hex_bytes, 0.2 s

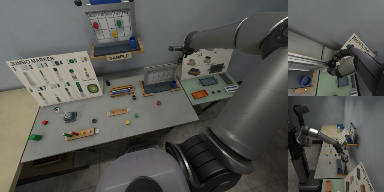R 227 404 501, 0 100 -1, 33 1 94, 29, tips 13 18 104, 20 60 105, 6 61 105, -8 35 49. Base. Head -12 59. Camera 1411, 0 86 52, 100 0 0

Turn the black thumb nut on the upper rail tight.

80A7F87FF7FB7F237B9DF8008008007FF80E7FF8008008008007FB81E800800800800800
